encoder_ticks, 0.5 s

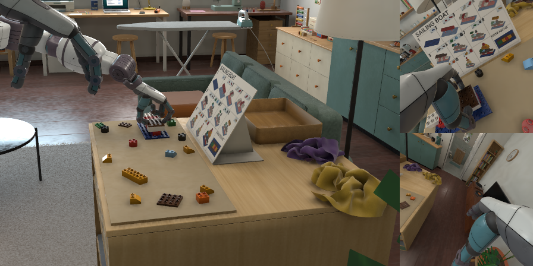R joints 107 66 -47 113 -102 100 -141, 628 -371 485, -1 0 -100, 100 0 -1, 119, tips 21 -14 152, 30 130 154, 6 130 155. L joints 92 80 -85 91 63 -44 42, 709 627 58, 1 -2 -100, -96 -29 0, 34, tips 24 -22 136, 24 -96 137, 9 -56 79. Torso joints 492. Base. Camera 910 -1314 736, -1 94 -35, 100 2 2
3269,2801,1514,3333,884,3191,448,119,21,-14,152,30,130,154,6,130,155,3089,2956,1077,3088,2763,1550,2525,34,24,-22,136,24,-96,137,9,-56,79,492,0,0,2048

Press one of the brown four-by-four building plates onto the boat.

3276,2796,1515,3331,883,3196,449,119,21,-14,152,30,130,154,6,130,155,3090,2954,1082,3087,2770,1536,2519,19,25,-44,131,27,-73,131,9,-56,79,490,0,0,2048
